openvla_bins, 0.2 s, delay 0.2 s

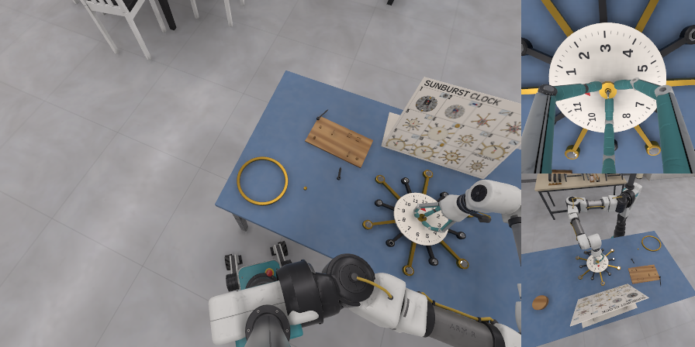R 610 166 897, 0 36 93, -84 51 -20, 22, tips 0 -18 198, 16 8 199, -14 10 199. Base. Camera 1755, -1 -36 -93

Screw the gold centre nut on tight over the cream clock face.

129 128 128 129 141 161 11 128 128 128 128 129 128 127 128 128 128 128 128
